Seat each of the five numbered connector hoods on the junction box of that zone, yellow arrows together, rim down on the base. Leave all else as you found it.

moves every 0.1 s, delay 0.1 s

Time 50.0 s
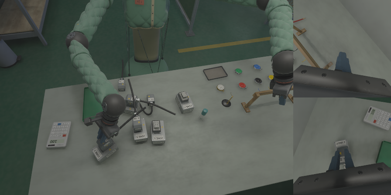C558 R444684309462587468435500576015e400651436 L648665345539586468436500423000e660619487

hold
hold
R499499501
R499503501
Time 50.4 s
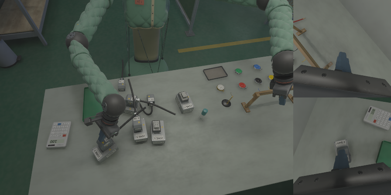C558 R444684309462586468435500576000e400651436 L648664345539586468436500423000e660619487

R499508501
R499510502
R499509502
R499507501
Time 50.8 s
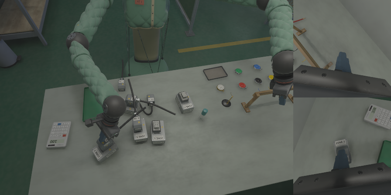C558 R444687309461586468435500576000e400653436 L648665345539586468436500423000e660619487

R499510501
R499513501
R499514501
R499515501
